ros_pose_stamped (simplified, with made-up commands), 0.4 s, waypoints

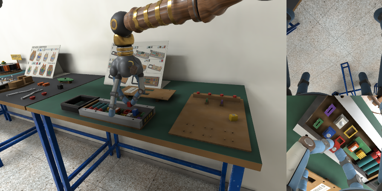R 496 -150 58, -1 -1 -100, 4 100 -1, 10, tips 0 -15 178, 119 0 176, 0 15 178, -116 0 176. L 249 868 216, 0 0 -100, 0 -100 0, 195, tips 0 110 179, 110 0 179, 0 -110 179, -110 0 179. Base. Camera -25 -467 306, 84 41 -35, 42 -91 -6
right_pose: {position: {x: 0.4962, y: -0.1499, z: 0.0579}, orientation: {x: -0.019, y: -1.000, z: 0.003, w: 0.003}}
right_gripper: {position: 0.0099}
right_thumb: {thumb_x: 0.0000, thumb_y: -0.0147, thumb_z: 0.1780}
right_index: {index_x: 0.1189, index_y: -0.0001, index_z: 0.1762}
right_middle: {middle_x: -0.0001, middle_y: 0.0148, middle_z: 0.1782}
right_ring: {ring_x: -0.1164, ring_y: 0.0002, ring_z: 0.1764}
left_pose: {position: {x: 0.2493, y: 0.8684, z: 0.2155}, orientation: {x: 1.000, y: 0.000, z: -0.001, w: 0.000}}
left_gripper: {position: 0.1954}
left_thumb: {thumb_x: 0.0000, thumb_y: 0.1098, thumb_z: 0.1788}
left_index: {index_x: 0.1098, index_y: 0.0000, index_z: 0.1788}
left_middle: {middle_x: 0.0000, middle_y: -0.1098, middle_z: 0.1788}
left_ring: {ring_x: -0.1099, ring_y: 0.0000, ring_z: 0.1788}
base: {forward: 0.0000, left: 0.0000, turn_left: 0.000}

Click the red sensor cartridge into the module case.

right_pose: {position: {x: 0.4936, y: -0.1345, z: 0.0536}, orientation: {x: -0.019, y: -1.000, z: -0.001, w: -0.001}}
right_gripper: {position: 0.0000}
right_thumb: {thumb_x: 0.0000, thumb_y: 0.0000, thumb_z: 0.1690}
right_index: {index_x: 0.1191, index_y: -0.0001, index_z: 0.1760}
right_middle: {middle_x: -0.0004, middle_y: -0.0071, middle_z: 0.1642}
right_ring: {ring_x: -0.1160, ring_y: 0.0002, ring_z: 0.1766}
left_pose: {position: {x: 0.2492, y: 0.8681, z: 0.2158}, orientation: {x: 1.000, y: 0.000, z: -0.001, w: 0.000}}
